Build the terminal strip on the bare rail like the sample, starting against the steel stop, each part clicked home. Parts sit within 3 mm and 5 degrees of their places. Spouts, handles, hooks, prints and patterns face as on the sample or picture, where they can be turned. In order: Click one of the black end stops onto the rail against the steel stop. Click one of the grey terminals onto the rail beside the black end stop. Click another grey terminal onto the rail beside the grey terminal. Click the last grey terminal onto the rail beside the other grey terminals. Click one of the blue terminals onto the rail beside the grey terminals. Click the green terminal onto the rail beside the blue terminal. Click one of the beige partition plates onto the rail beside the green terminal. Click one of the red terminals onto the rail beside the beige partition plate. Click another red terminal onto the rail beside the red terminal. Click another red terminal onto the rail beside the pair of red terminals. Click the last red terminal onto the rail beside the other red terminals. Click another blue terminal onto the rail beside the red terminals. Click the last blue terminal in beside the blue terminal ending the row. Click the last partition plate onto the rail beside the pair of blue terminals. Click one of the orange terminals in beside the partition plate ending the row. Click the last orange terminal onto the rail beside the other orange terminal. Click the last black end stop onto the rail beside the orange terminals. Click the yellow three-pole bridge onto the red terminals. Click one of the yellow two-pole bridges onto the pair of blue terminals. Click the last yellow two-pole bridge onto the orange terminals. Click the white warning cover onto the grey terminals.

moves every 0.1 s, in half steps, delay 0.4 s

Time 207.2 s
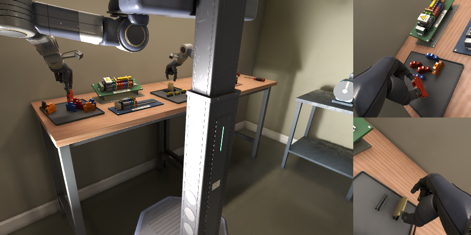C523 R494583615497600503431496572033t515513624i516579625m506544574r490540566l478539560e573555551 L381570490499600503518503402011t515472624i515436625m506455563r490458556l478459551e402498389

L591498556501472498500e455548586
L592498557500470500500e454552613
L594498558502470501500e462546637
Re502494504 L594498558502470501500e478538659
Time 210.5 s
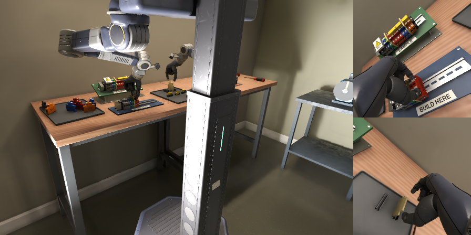C523 R494583616497600503431496572033t515513624i516579625m506544574r490540566l478539560e574555551 L446590530498600502564503424011t515472624i516436625m506455563r490457556l478459551e398520471

L496544495t502481495i503520493e504520501
L495542496e505518504
L495528496e503512502
L496512495e500500503
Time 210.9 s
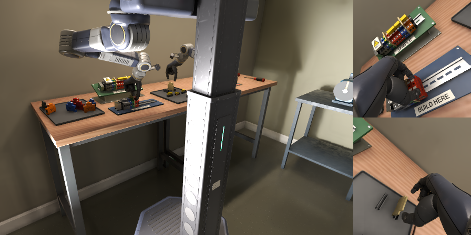C523 R494583615497600503431496572033t515513624i516579625m506544574r490540566l478539560e574555551 L446591530498600503564503424011t515472623i515436625m506455563r490457556l478459551e398521471

L496500495
L499492494
L499492494
L501494496t501482494i503517494
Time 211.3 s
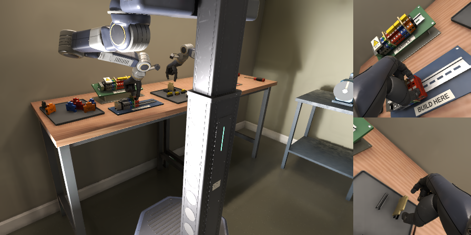C523 R494583615497600503431496572033t515513624i516579625m506544574r490540566l478539560e574555551 L446591530499600503564502424011t515472623i515436625m506455563r490457556l478459551e398521470

Lt501485496i502515496
Lt501487496i502513496
Lt500491498i501509498
Lt500497499i501503499
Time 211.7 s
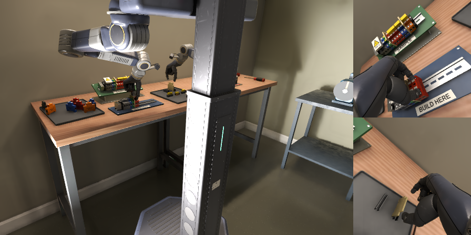C523 R494583616497600503431496572033t515513624i516579625m506544574r490540566l478539560e574555551 L446590530499600501565502424011t515472624i515437625m506455563r490457556l478459551e398520471

L498494496t500501500i500500499
L498492496t500502500i500498500
L500490497t500503500i500497500
L500480497t500504500i500496500
L495468496t500505500i500494500m500501505r500501502l500500503
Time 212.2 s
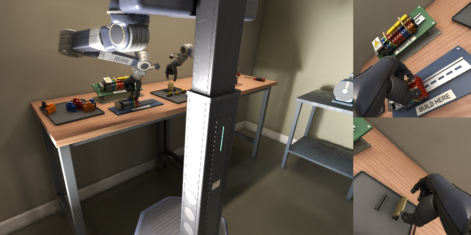C523 R494583616497600503431496572033t515513624i516579625m506544574r490540566l478539560e574555551 L446590530498600502564502424013t515473624i515435625m506455563r490457556l478459551e398520471

L474466491500496500500m500502507r500502506l500501503e484474478
L450470483501492498500m500502507r500501504l501502506e475470456
L424478475501486498500m500500506l500501504e468474433
L404488468500480500500m500499504r500500502l500500503e469482421
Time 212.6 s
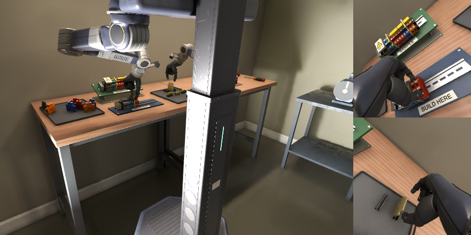C523 R494583616497600503431496572033t515513624i516579625m506544574r490540566l478539560e574555551 L446587529498600502565503424018t515477624i515432625m506455563r490457556l478459551e397519470

L397496467502472501500m500499503l500500502e475490424
L397500467502468501500r500500502e483492432
L396500469500464500500r500500502e487492438
L396500469499462502500r500500502l501500501e491498446
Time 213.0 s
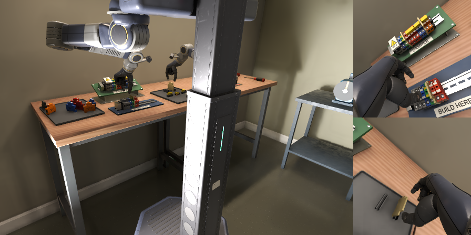C523 R494583616497600503431496572033t515513624i516579625m506544574r490540566l478539560e574555551 L433581526499600502571502429022t515479624i515428625m506457572r490459561l478460557e392513461

L397498470500462503500r500500502e493496452
L399498468502462501500e497496458
L403500469500468500500r500501501l500501501e499500462
L409504471499474502500r500501501e500502467
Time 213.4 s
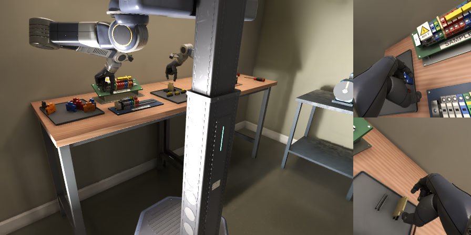C523 R494583616497600503431496572033t515513624i516579625m506544574r490540566l478539560e574555551 L410581519498600502586503449022t515479624i515427625m506457574r490459564l478460558e388511445

L425510476499482502500e500500477
L443514482502488501500
L470516490502494501500
L488516493
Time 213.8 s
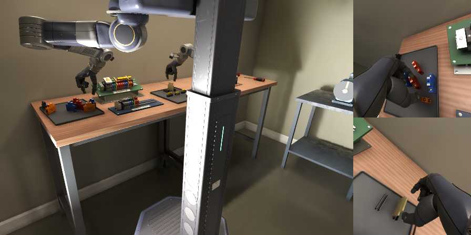C523 R494583616497600503431496572033t515513624i516579625m506544574r490540566l478539560e574555551 L388581513497600501596503473022t515479624i515427625m506457574r490459565l479461559e387510435

hold
L501502498
hold
hold
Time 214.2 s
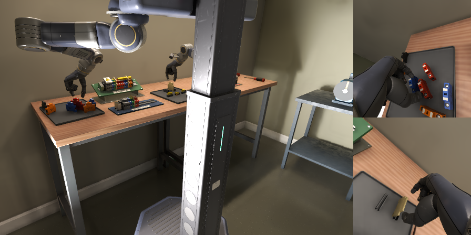C523 R494583616497600503431496572033t515513624i516579625m506544574r490540566l478539560e574555551 L377584510497600501598504480023t515479624i515427625m506457574r490460566l479461560e387511430

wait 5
L503508500
L502516501
L502524501
L503526500t500496500i500504500
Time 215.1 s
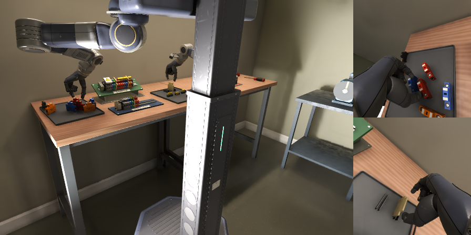C523 R494583616497600503431496572033t515513624i516579625m506544574r490540566l478539560e574555551 L377585510496600501598504480023t515479624i515427625m506457574r490460566l479461560e387512430

L501522498498500499500i500505500e500506510
L501514498t500496500
L501506498t500496500i500505500
hold
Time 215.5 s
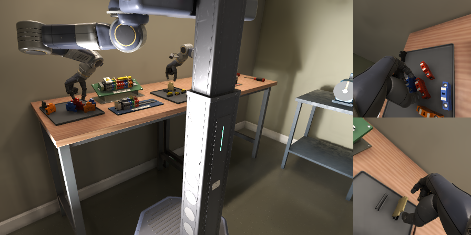C523 R494583616497600503431496572033t515513624i516579625m506544574r490540566l478539560e574555551 L377589510496600501598504480023t515479624i515427625m506457574r490460566l479461560e387514431

Lt500497500
Lt500497499i500505499
L501496498t501489497i502512496m500500498r500500498l500499498
L501486498t501481494i503519493m500500497r500500497l501500497
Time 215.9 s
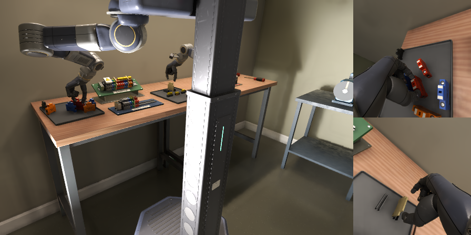C523 R494583616497600503431496572033t515513624i516579625m506544574r490540566l478539560e574555551 L378592510497600500598503480016t515475624i515432625m506457574r490460566l479461560e387516432

L501472498t501480494i503519493m500500497l501499497
L501448498m500500497r500500497l501499497
L506428499t502480494m500500497r500500497e498460493
Re497500500 L525422504500502500500m500500497l500500498e499456504
L549430515500506500500m500500497r500500497l500500498e500464517
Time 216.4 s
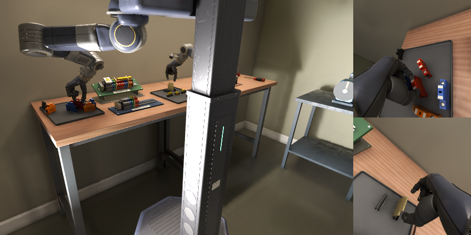C523 R494583616497600503431496572033t515513624i516579625m506544574r490540566l478539560e574555551 L378591510497600500598503480011t516472624i516437625m506457572r490460564l479461558e387515432

L575452524500514500500e500478533
L594476528500520500500t503481494i503517494m500500497r500499497l500499498e500492543
L601490529500526500500e503500550
L603496530500530500500e505500556
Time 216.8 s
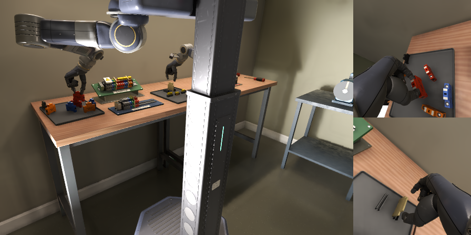C523 R494583616497600503431496572033t515513624i516579625m506544574r490540566l478539560e574555551 L380578511497600500598503480010t515472624i516437625m507456568r490460561l479460555e387508431

L603498530500534500500m500499498r499499499l500499498e508506559
L604500528500538500500e509504557
L604502528501538498500e512506557
L603500530501538498500t502481494i502518494m500499499r500499499e519502564
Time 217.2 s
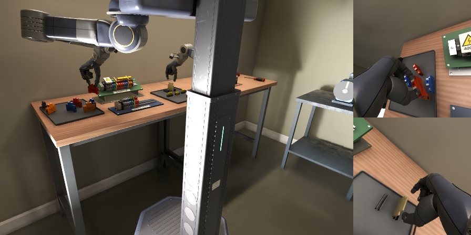C523 R494583616497600503431496572033t515513624i516579625m506544574r490540566l478539560e574556551 L398571517497600501594503466010t516472624i516436625m507456565r490459558l479459553e387505440

L603500530500532500500
L601500529500528500500
L591506526501520498500e533516573
L576514522500514500500t502482495i502517494r500499500e533512565
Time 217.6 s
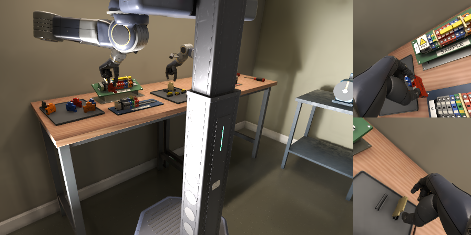C523 R494583616497600503431496572033t515513624i516579625m506544574r490540566l478539560e574555551 L421571524497600502581504442011t516472624i517436625m507455563r490458557l478458551e389505453

Re499502502 L550534513500508500500e526522545
L525554504t502483495e515530524
L507560500t502484495i502516495
L500556497t501485496i502514496
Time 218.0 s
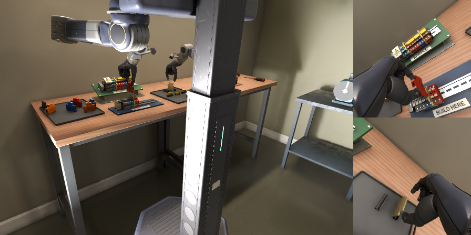C523 R494583616497600503431496572033t515513624i516579625m506544574r490540566l478539560e574555551 L443572530497600502567504426011t516471624i516436625m507455562r490458556l478458551e396508469

L500540497t501486496
L501524496t501487496i502513496
L500510497t501488497
L500502497t501489497i502512497
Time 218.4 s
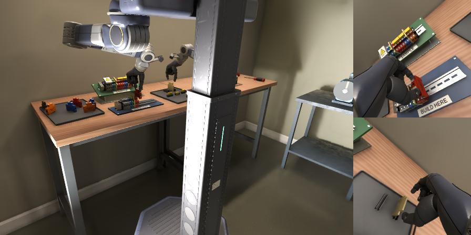C523 R494583616497600503431496572033t515513624i516579625m506544574r490540566l478539560e574556551 L450582533497600502565504424011t516471624i515436625m507455562r490457556l478458551e400514476

hold
hold
hold
L498500496499502502500t500491498i501510497
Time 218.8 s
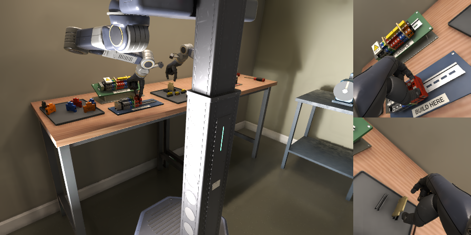C523 R494583616497600503431496572033t515513624i516579625m506544574r490540566l478539560e574556551 L450588533497600502565503424011t516471624i515436625m507455562r490457556l478458551e401518476

L496502495500504503500
L495502494500504503500t500492498i501509497
L496504495
L498508496t500491498
